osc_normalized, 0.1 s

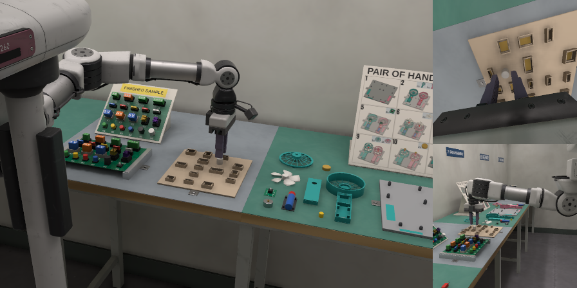R 755 -301 846, 0 1 -100, -100 4 0, 26. Camera -449 -550 1427, 89 19 -41, 23 -97 5

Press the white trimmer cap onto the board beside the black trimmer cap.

[0.000, 0.000, -0.035, 0.000, 0.000, 0.000, 0.52]
